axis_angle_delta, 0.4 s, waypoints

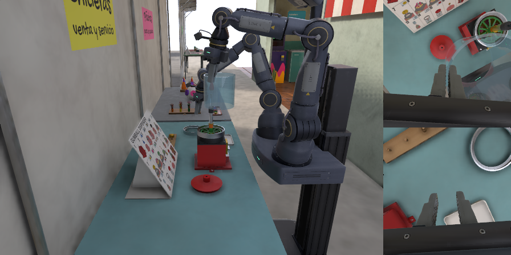R 447 -357 195, 16 -6 -98, -40 -92 -1, 29. L 404 135 471, 17 -13 -98, -58 -81 1, 4. Base. Camera 484 1148 641, 0 -94 -34, -100 1 -2

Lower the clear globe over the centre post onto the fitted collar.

right position: 3.7 -8.5 -8.8; rotation: 0.23 0.73 0.64 9.7
left position: 1.5 -12.0 3.8; rotation: -0.97 0.24 0.01 0.6; gripper: 0.0
base: 0.0 0.0 0.0
